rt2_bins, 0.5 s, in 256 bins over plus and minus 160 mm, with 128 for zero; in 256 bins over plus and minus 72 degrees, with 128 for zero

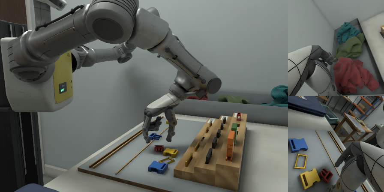R 510 -266 49, -3 2 -100, -98 -20 3, 35, tips 12 13 134, 16 81 135, 7 47 80, -11 44 71. L 591 325 294, 0 0 -100, -100 0 0, 104, tips 9 10 133, 25 -112 135, 6 -113 135, -11 -113 131. Base. Camera 490 -987 329, -3 98 -19, 100 3 0

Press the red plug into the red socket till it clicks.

0 130 128 133 148 134 209 184 129 131 128 128 128 128 128 128 128 128 128 128 128 128 128 128 128 128 0 128 128 128 128 128 128 128 128 128 128 128 128 128 128 128
